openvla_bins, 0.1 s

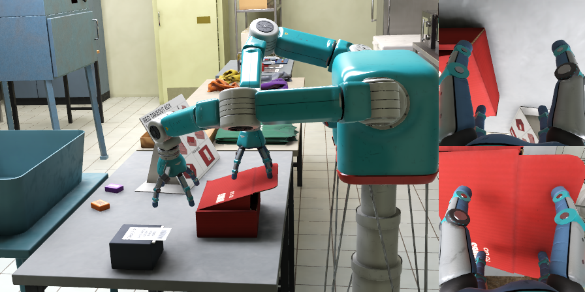R 99 71 1766, 6 96 28, 64 18 -75, 126, tips 0 -73 123, 72 0 123, 0 73 123, -72 0 123. L -123 134 1692, 11 87 49, -77 38 -51, 126, tips 0 73 123, 73 0 123, 0 -73 123, -73 0 123. Base. Camera 714, -4 -96 -28

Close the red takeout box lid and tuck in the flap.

130 136 130 128 128 128 255 128 128 128 128 128 128 128 128 128 128 128 128 127 134 139 129 129 127 255 128 128 128 128 128 128 128 128 128 128 128 128 128 128 128
